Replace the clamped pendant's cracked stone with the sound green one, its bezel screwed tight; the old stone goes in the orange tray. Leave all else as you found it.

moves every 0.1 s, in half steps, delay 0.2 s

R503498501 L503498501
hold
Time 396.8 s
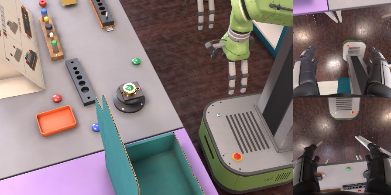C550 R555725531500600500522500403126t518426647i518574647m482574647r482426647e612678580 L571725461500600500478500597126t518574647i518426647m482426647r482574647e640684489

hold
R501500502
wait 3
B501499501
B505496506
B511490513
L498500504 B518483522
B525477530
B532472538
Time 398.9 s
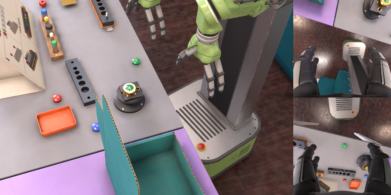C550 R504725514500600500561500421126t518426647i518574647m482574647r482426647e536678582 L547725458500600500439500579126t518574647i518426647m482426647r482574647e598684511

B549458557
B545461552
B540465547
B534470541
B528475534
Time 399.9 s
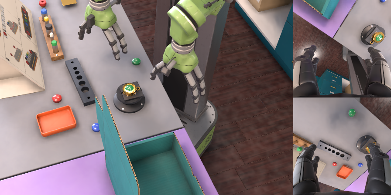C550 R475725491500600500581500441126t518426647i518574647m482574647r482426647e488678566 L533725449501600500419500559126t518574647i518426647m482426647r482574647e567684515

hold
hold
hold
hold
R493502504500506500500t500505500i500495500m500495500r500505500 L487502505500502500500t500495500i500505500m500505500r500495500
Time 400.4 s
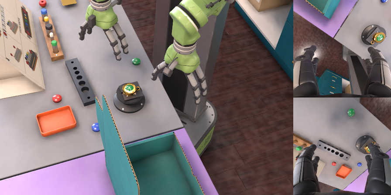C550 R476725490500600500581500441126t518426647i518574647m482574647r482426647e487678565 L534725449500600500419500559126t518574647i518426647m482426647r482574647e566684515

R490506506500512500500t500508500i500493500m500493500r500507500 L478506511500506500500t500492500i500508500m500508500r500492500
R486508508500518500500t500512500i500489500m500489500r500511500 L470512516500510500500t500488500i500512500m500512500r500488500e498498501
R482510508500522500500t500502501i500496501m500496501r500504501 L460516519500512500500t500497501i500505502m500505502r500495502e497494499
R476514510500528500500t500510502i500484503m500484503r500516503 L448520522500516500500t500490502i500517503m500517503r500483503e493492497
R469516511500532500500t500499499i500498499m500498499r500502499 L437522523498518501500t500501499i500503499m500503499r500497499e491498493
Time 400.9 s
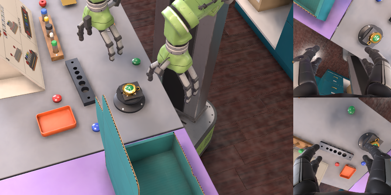C550 R473727491500600500573500432111t518436647i518564647m482564647r482436647e486679566 L527727451501600500423500564111t518563647i518437647m482437647r482563647e566683514

R465518512500536500500t500505499i500493499m500493499r500507499 L431522525499520503500t500496499i500507498m500507498r500493498e488502491
R465518512498536501500t500506499i500495498m500495498r500505498e498510501 L431524525499520503500t500494499i500504498m500504498r500496498e484510489
R469516511498534501500t500509499i500491499m500491499r500509499 L434522525499518503500t500490500i500509499m500509499r500491499
R474514511501532502500t500509499i500490499m500490499r500510499 L440522524501518502500t500490500i500511500m500511500r500489500
R478512511501526502500t500508500i500489500m500489500r500511500 L449518521501516502500t500491500i500511500m500511500r500489500
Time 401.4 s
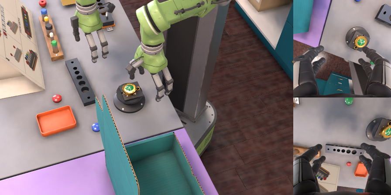C550 R465731493501600500552500414095t518443647i518554647m482554647r482446647e486682566 L511733456501600500434501575095t518557647i518446647m482446647r482554647e563683512

R482510508500520500500t500507500i500488500m500488500r500512500 L459514517498512501500t500492500i500512500m500512500r500488500
R487508505498516501500t500507500i500495500m500495500r500505500 L470510513499508503500t500493500i500505500m500505500r500495500
R491504505498512501500t500507500i500495500m500495500r500505500 L480508510501506502500t500493500i500505500m500505500r500495500
Rt500508500i500496500m500496500r500504500 L490502506t500493500
R499500503t500499500i500495500m500495500r500505500 Lt500499499i500508499m500508499r500492499
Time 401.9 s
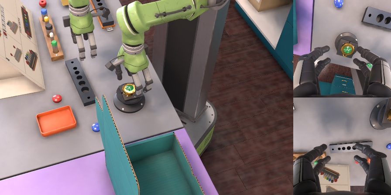C550 R460734495500600500533500406070t518455646i518541647m482541647r482459647e485684567 L500738460500600500442500582068t518544647i518460647m482460647r482540647e558685510

Rt500507499i500483497m500483497r500517497 Lt500491499i500519497m500519497r500481497
Rt500503500i500499500m500499500r500501500 Lt500498500i500502500m500502500r500498500
Rt500510499i500491499m500491499r500509499 Li500495501m500495501r500505501
Rt500501500i500508501m500508501r500492501
R504498502
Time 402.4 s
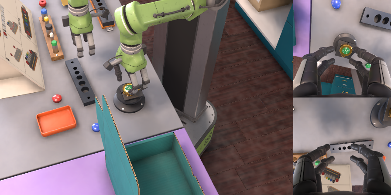C550 R459734495500600500532500405052t518463646i518531646m482531646r482469646e485684567 L499738461500600500443500582048t518536647i518471646m482471646r482529646e557686509

Rt500497501i500507501m500507501r500493501 L503498501
hold
hold
hold
Rt500505500i500495500m500495500r500505500 L500504507498506501500t500495500i500505500m500505500r500495500
L497512511498514501500
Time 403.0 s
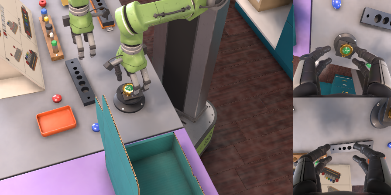C550 R460734496500600500532500405058t518463647i518537647m482537647r482463647e485684567 L499738461500600500443500582058t518537647i518463647m482463647r482537647e558686509

Rt500505500i500495500m500495500r500505500 L497518514500520500500t500495500i500505500m500505500r500495500
Rt500505500i500495500m500495500r500505500 L498522515500522500500t500497499i500504499m500504499r500496499
Rt500507498i500491498m500491498r500509498 L497530514500520500500t500490498i500514497m500514497r500486497
Rt500502500i500498500m500498500r500502500 L497534511500514500500t500497499i500504499m500504499r500496499
Ri500499500m500499500r500501500 L500530504t500493499i500510498m500510498r500490498
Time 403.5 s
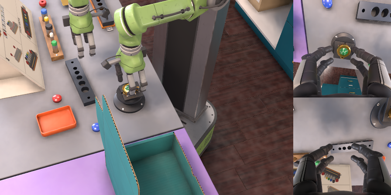C550 R460734496500600500532500405043t518471647i518530647m482530647r482470647e485684567 L498743464500600500457500590042t518530646i518471646m482471646r482529646e559687511

L502522503498502501500t500504501i500494501m500494501r500506501
Ri500501500m500501500r500499500 L501512502
hold
Lr500504501
Li500498501m500498501r500503501
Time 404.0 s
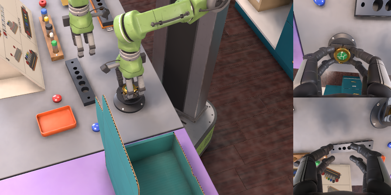C550 R460734495500600500532500405042t518471647i518529647m482529647r482471647e485684567 L498748464500600500460500592040t518529646i518472646m482472646r482527646e559689511

Lt500499500i500501501m500500501r500500501
L502496499t500495499i500507499m500507499r500494499
L502492499502506499500t500490498i500514497m500514497r500487497
L500492500502530499500t500485496i500521494m500521494r500479494
L501496502500552500500t500488497i500516495
L501498502499542503500t500489497i500517494m500515495r500483494
Lt499489497i500518494m500514495r500483494
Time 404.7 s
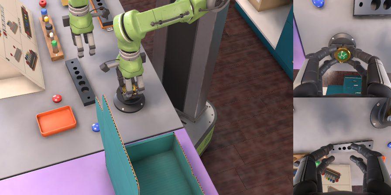C550 R460734495500600500532500405042t518471647i518529646m482529646r482471646e485684567 L498747464501600500467500595026t518522645i518480645m482481644r482521645e559688511

L501498502500502500500i500518493r500483494
hold
hold
L501498502500452500500
L501498502500402500500
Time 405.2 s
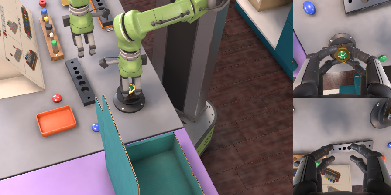C550 R460734495500600500532500405042t518471647i518529646m482529646r482471646e485684567 L498747464500600500484500599022t520519645i518481645m482483644r482519644e559688511

L501498502500378500500
L501500502500376500500
L501500502500374500500
L500500500500376500500
L500500500499376498500
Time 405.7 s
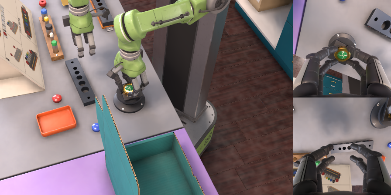C550 R460734496500600500532500405042t518471647i518529646m482529646r482471646e485684567 L498747464500600500419500559022t519520645i518481645m482483644r482518644e559690511

L502498499499376498500
L502500499500374500500
L502500499500376500500
L502500499500376500500
L502500499501374497500
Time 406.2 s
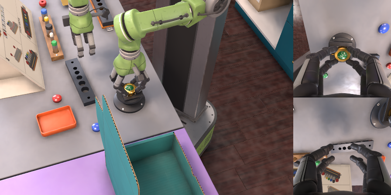C550 R459734496500600500532500405042t518471647i518529646m482529646r482471646e485684567 L498747464500600500412500453022t519519645i518481645m482483644r482518644e558694511

L503500501502374499500
L504500500500374500500
L504500500500376500500
L503500501501376497500
L503500501502376499500
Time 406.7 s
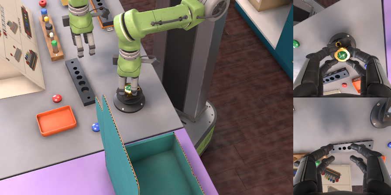C550 R459734496500600500532500405042t518471647i518529646m482529646r482471646e485684567 L497747464499600500515500401022t519519645i518481645m482482645r482518644e558698510

L504500502500374500500
L504500502500374500500
L504500502502374499500t499492497i501513496m501511496r501488496
L504500502502376499500t500497499i500505499m500504499r500496499
L504500502502384499500t500501500i500499500m500499500r500501500
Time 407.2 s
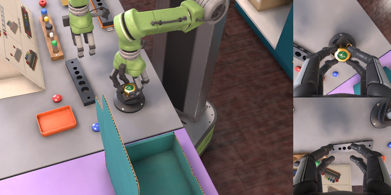C550 R460734495500600500532500405042t518471647i518529646m482529646r482471646e485684567 L497747464500600500596500471022t519519645i518481645m482482645r482518644e557700510

L504500502500426500500m500499500r500501500
Lt500502500i500499500m500499500r500502500
Lt500503500i500499500m500498500r500502500
L501500502500510500500t500504500i500497500m500497500r500504500
L501500502500550500500m500497500r500504500
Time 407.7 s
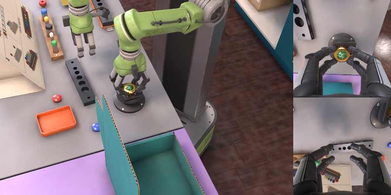C550 R460734496500600500532500405042t518471647i518529646m482529646r482471646e485684567 L498747464500600500593500536027t519521645i518478645m482480645r482520645e557701510

L501500502500592500500r500503500
L501498502500614500500r500501500
L501498502500616500500i500501500
L501498502500618500500m500501500
L501498502498618501500t500501500i500499500m500499500r500501500
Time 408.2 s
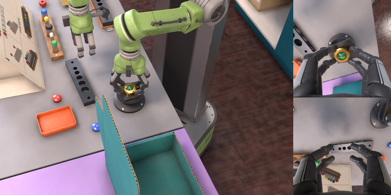C550 R460734495500600500532500405042t518471647i518529646m482529646r482471646e485684567 L498747464500600500598500482033t519525645i518475645m482476645r482524645e557700510

L501500502498618501500i500499500
L501500502500618500500t499501501i500498501m500497501r500502501
L501500502500618500500t499501501i500498501r500502501
L500498500500618500500t499502501i500498501m500497501r500502501
L501498502500618500500r500502501
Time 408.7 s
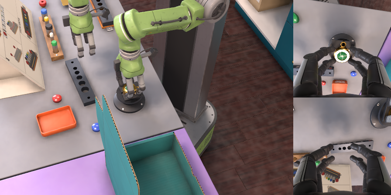C550 R460734496500600500532500405042t518471647i518529646m482529646r482471646e485684567 L498747464500600500523500403035t519526646i518475646m482475646r482525645e558698510

L503498501500618500500i500499500
L503500501501618502500i500499500
L501500502501618502500
L501498502498616501500
L501498502498618501500
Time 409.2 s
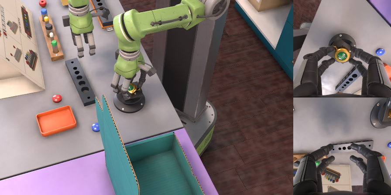C550 R460734495500600500532500405042t518471647i518529646m482529646r482471646e485684567 L498747464500600501433501426039t518528647i518473646m482473646r482527646e558695510

L501498502498618501500
L501498502500618500500t500497500i500502500m500502500r500498500e503482501
Re499504498 L501498502500618500500t500495500i500504500m500504500r500496500
L501500502501610502500r500496500
L503502501501570502500t500495500i500504500m500504500r500496500
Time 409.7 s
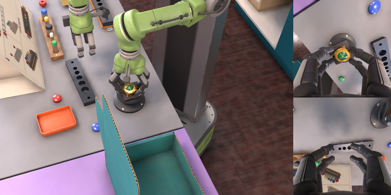C550 R460734496500600500532500405042t518471647i518529646m482529646r482471646e485684567 L498747464500600500402500522038t518527647i518473646m482473646r482527646e558692511

L500498500500528500500t500496500i500504500m500504500r500496500
L501498502t501500500i500504500m500504500r500496500
Lt500497499i500503499m500503499r500496499
L503498501498490501500t500493497i500509497m500509497r500491497
L503498501500450500500t500488496i500515495m500514495r500485495
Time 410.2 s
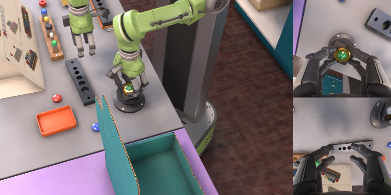C550 R460734495500600500532500405042t518471647i518529646m482529646r482471646e485684567 L498747464501600500427500568027t518522647i518478646m482478646r482522647e558690511

L501498502500404500500i500514495
L501498502500380500500t500489496i500514495m500513495r500485494
L503498501500376500500t500488496i500516494m500515495r500483494
L503498501500374500500t499487495i500518493m500517494r500481493
L503498501500376500500t499486495i500519493m500518493r500480492
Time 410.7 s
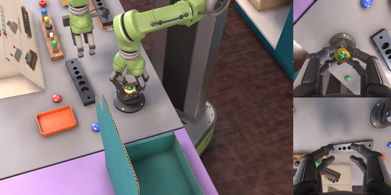C550 R460734495500600500532500405042t518471647i518529646m482529646r482471646e485684567 L498747464500600500400500507023t519519646i518481646m482481645r482520646e558693511

L503498501500376500500t499487495i500518493m500517493r500481492
L503498501500374500500i500517493r500482493
L503498501500374500500t500488495m500516494
L503498501500376500500
L503498501502376499500i500516494m500515494r500483493
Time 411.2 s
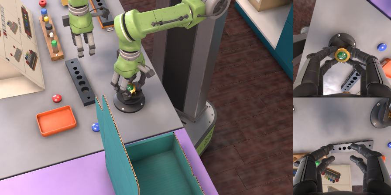C550 R459734496500600500532500405042t518471647i518529646m482529646r482471646e485684567 L498747464499600500450500413022t519519646i518481645m482482645r482519646e559696511

L503498501502376499500
L503498501500374500500m500516494
L503498501500376500500i500517493
L504498502500376500500
L504498502502374499500i500518493m500517493r500482493
